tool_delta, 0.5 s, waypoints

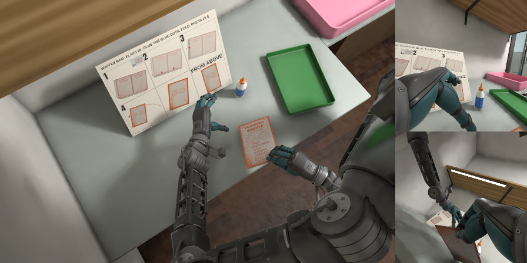R 238 1085 316, -74 53 41, -46 -85 25, 0, tips 15 38 124, 19 50 125, 5 50 124, -13 48 121. L 76 1064 466, 56 64 53, 36 39 -85, 96, tips 15 13 123, 21 -104 125, 4 -106 125, -13 -107 122. Base. Camera 2070, 0 94 35, 100 0 0

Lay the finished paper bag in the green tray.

R455557445500502499501t502521492i500484493m499497498r500499499 L500500500t500500500i500498499m500500500r500500500
